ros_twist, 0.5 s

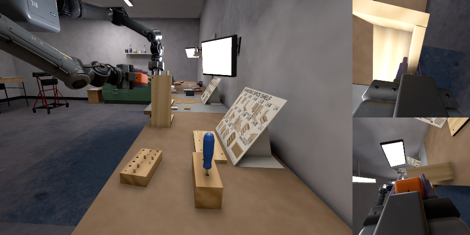R 475 -84 1173, 74 66 -12, -3 -14 -99, 46. L 545 265 1137, -7 -29 -95, -97 23 0, 22. Base. Camera 487 -873 1227, 16 95 -28, 99 -17 2

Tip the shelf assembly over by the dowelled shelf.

right_twist: {linear: {x: 0.016, y: 0.095, z: 0.004}, angular: {x: 0.16, y: -0.03, z: 0.00}}
right_gripper: {position: 0.036}
left_twist: {linear: {x: 0.000, y: 0.000, z: 0.000}, angular: {x: 0.00, y: 0.00, z: 0.00}}
left_gripper: {position: 0.000}
cmd_vel: {linear: {x: 0.000, y: 0.000}, angular: {z: 0.000}}
